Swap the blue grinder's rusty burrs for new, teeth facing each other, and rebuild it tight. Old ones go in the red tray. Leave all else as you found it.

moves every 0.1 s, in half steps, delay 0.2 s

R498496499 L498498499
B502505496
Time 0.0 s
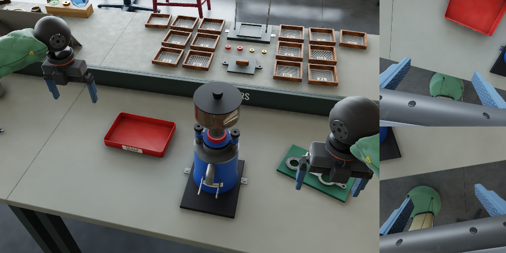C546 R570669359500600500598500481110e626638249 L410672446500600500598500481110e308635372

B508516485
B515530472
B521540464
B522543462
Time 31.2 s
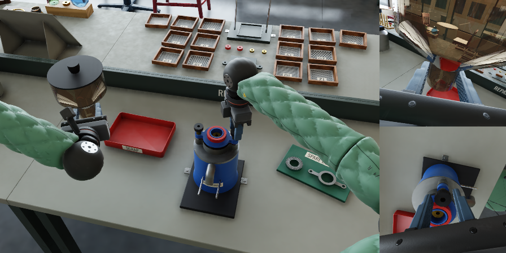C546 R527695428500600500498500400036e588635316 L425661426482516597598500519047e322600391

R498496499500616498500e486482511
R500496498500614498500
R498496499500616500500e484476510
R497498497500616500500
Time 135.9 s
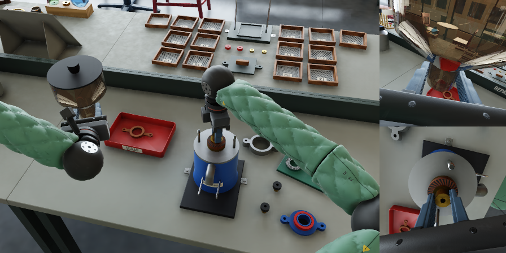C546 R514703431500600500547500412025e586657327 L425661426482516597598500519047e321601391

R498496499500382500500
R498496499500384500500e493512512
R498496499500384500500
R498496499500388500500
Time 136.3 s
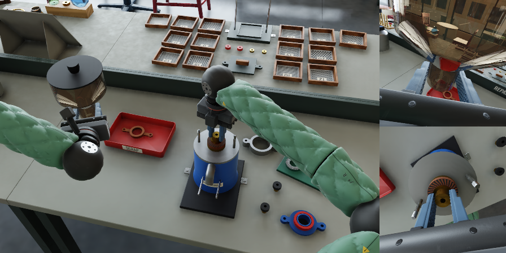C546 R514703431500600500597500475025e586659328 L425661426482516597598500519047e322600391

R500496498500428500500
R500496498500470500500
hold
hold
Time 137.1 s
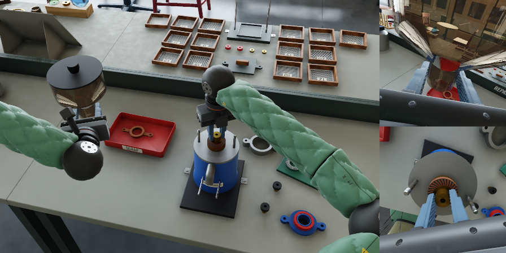C546 R514703431500600500597500523030e586660328 L425661425482516597598500519047e322600391

R500498498500610500500
R498498499500614500500
R498498499500614500500
R500496498500614500500e494494508
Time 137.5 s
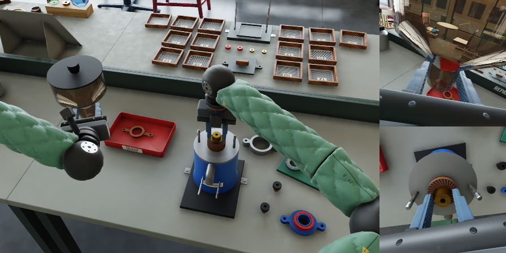C546 R514703431500600500588500453035e586658328 L425661425482516597598500519047e322600391

R500496498500614500500
R499496496500614500500
R497498497500614500500e494496508
R500496498500614500500
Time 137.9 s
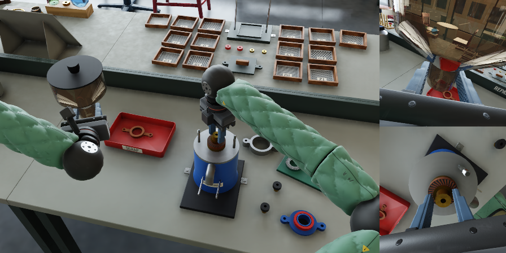C546 R514703431500600500536500407035e585656328 L425661426482516597598500519047e322600391

R500496498500614500500
R500496498500616500500e492490508
R500496498502614500500
R498496499502614500500
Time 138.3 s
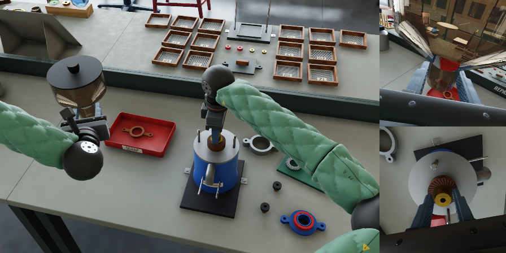C546 R514703431500600500457500410035e585654327 L425661426482516597598500519047e322600391

R498498499500614500500
R500496498500614500500e490490511
R500496498500614500500
R500496498500616500500
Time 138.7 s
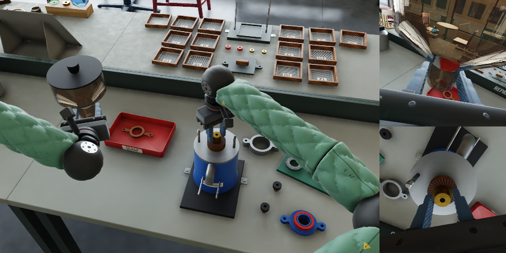C546 R514703431500600500402500478035e585651327 L425661426482516597598500519047e322600391

R500498498500612500500
R498496499500614500500e492490508
R497496497500614500500
R497496497500608500500
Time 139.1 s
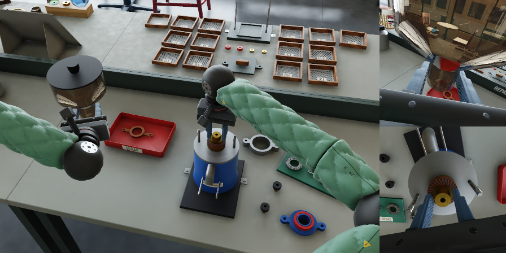C546 R514703431500600500412500548035e585648326 L425661426482516597598500519047e322600391

R500498498500568500500
R500496500500530500500
hold
hold
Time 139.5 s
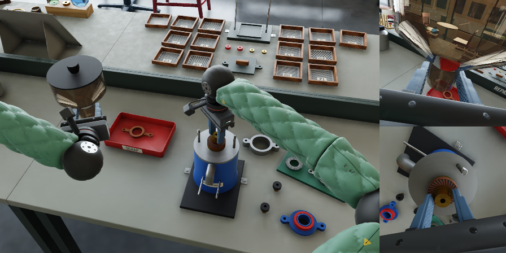C546 R514703431500600500456500590035e584647326 L425661425482516597598500519047e322600391

R497496497500492500465
R497496497500480500500
R500498498500446500500e494512512
R500498500500410500500
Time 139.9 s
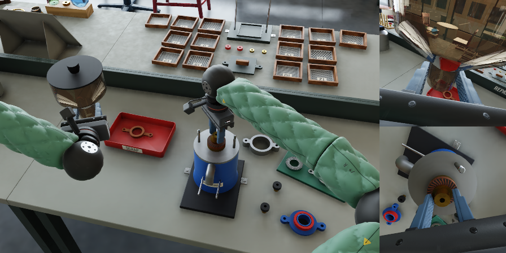C546 R513703431500600500451500587024e584647326 L425661426482516597598500519047e322600391

R500498500502390500500
R500498500502384500500e496520511
R500498500500386500500
R500498500500382500500
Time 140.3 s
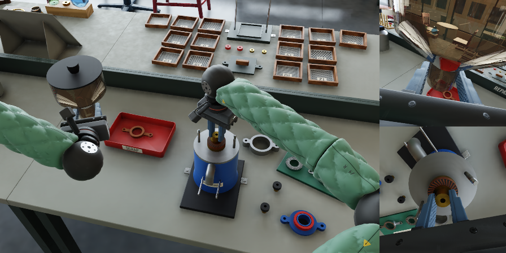C546 R514703431500600500411500545023e585649327 L425661425482516597598500519047e322600391

R498498500500382500500
R498498500500384500500e496520511
R498498500500386500500
R498498500500382500500
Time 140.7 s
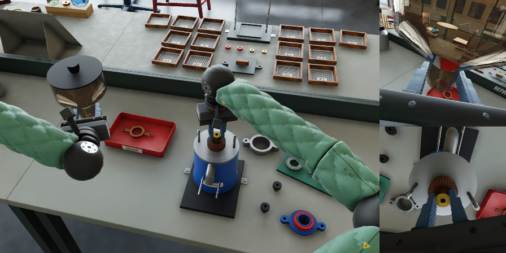C546 R514703431500600500406500466023e585652327 L425661425482516597598500519047e322600391

R498498500500384500500e496518509
R498498500500384500500
R498498499500384500500
R498498499500384502500e496516509
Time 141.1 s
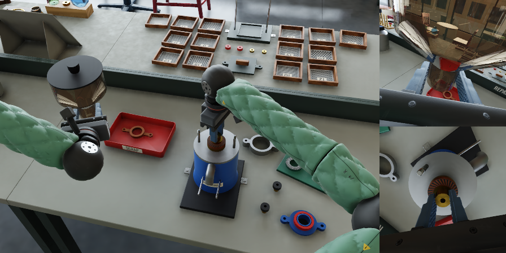C546 R514703431500600500461500408023e585654327 L425661425482516597598500519047e322600391

R498498499500386502500
R498498499500386500500
R498498499500386500500
R498498499500386500500e494518512
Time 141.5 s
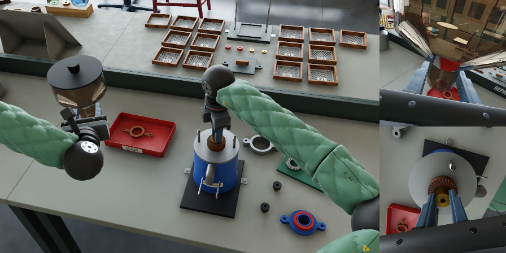C546 R514703431500600500550500413023e586657328 L425661426482516597598500519047e322600391

R498498499500384500500
R498498499500384500500e494510510
R500498498500386500500
R500496498500394500500
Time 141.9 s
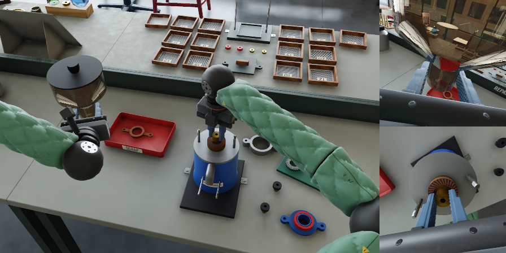C546 R514703431500600500595500468023e586659328 L425661426482516597598500519047e322600391

R500494498500430500500
R498490499
R498490499500496500500
hold
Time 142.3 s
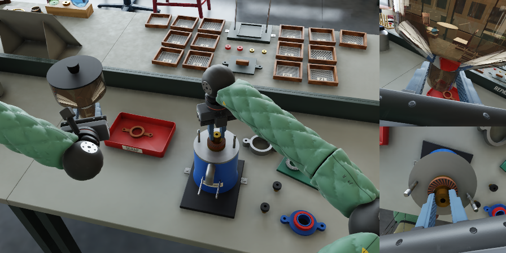C546 R514702431500600500596500527023e586660328 L425661426482516597598500519047e322600391

hold
hold
R500476498
R499454496
R499440496500502500500
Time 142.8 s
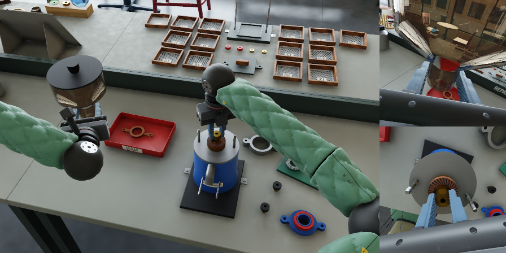C546 R514701431500600500596500527023e585659328 L425661426482516597598500519047e322600391

R499438494500504500500
R506444482500512500500
R519454465500520500500e511478479
R533474439500526500500e530490454
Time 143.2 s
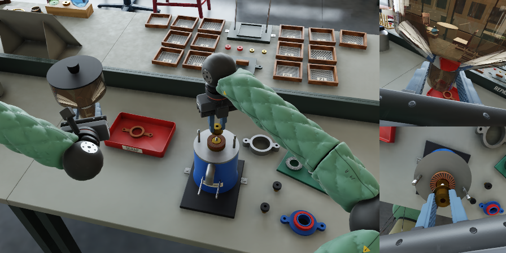C546 R514689430500600500597500523023e585654327 L425661426482516597598500519047e322600391

R544490418500530500500
R550504404500530500500
R551510404500530500500
R550526404498534500500
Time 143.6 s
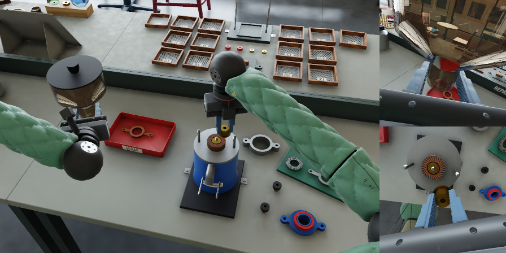C546 R521686418500600500600500506023e594653313 L425661425482516597598500519047e321601391

R544542414498534500500
R537564428498534500500e533530431
R531580439500534500500
R525590449500532500500
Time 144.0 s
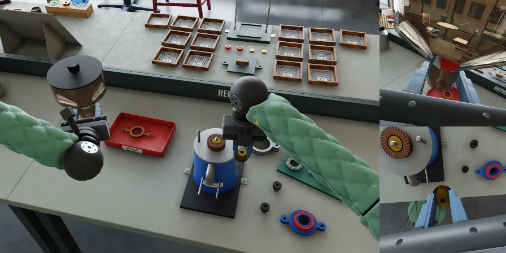C546 R532696398500600500598500480023e604658295 L425661425482516597598500519047e321601391

R522592454500532500500
R522598454500532500500
R521594456500530500500e513538460
R520594454500530500500e510534463
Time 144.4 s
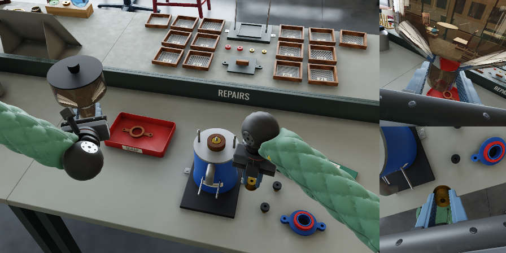C546 R537713389500600500592500460023e608667283 L425661425482516597598500519047e321601391

R521596456500532500500e511534458
R518596461500532500500e509538469
R514590470500528500500e503538479
R508576482500522500500e501526494
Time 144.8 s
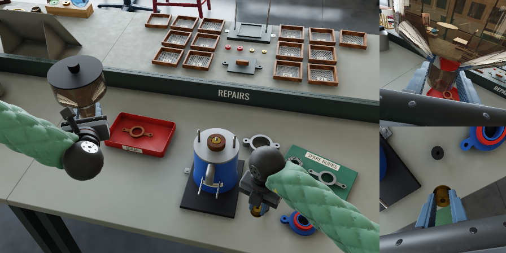C546 R542736379500600500579501439023e611674273 L425662425482516597598500519047e322601391

R502558491500514500500e497522507
R498538499
R498522499
R498510499
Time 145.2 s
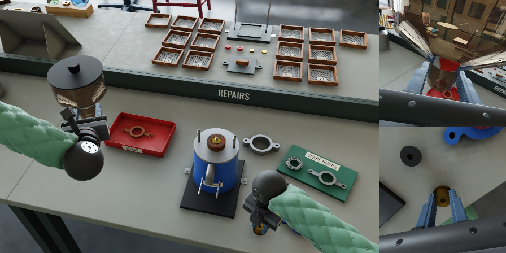C546 R543750377500600500571500430023e611678272 L425662426482516597598500519047e321601391

hold
hold
hold
R498496499500500500519
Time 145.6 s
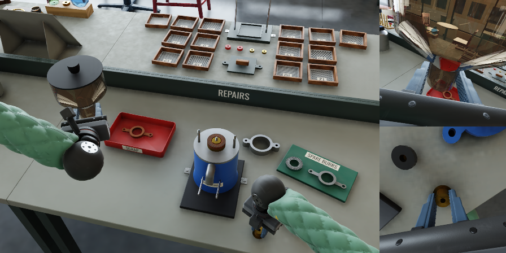C546 R543751377500600500572500430023e611679271 L425661425482516597598500519047e321601391

hold
hold
hold
hold
hold
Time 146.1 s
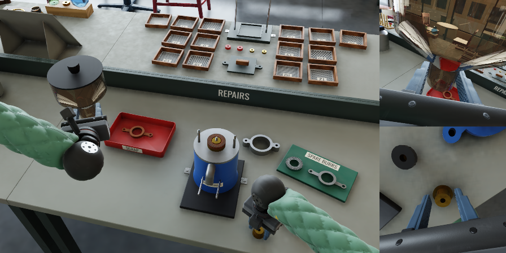C546 R543751377499600500572501430042e611679271 L425661425482516597598500519047e321601391

R498484500
R498460500500502498500
R495430505500510498500
R489406513500520500500
R483394524500528500500e492466537
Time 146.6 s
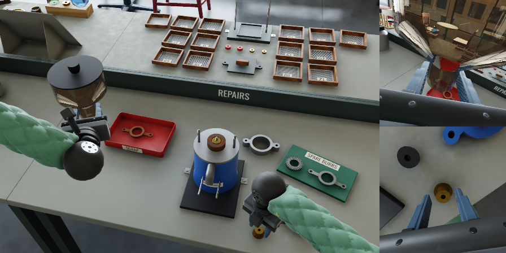C546 R543742378500600500568500427042e611677272 L425661425482516597598500519047e321601391

R478392536500532500500e489462550
R475392543500534500532e485460559
R474396545500534500500e484466561
R474392545500534500500e480462564
